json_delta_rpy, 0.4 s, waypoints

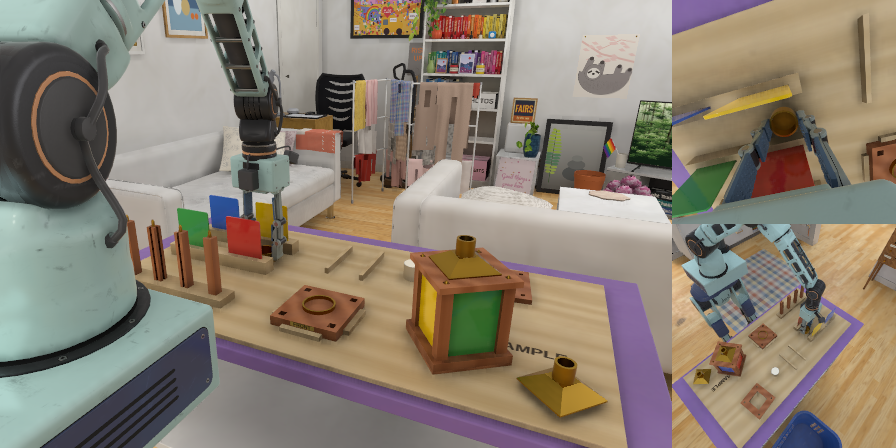R 566 161 40, 0 0 -100, 1 -100 0, 45. Base. Camera -166 -337 406, 85 40 -34, 42 -91 0

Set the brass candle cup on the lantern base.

{"arm": {"position": {"x": -2.7, "y": -3.6, "z": 28.7}, "grip": 0.25}}
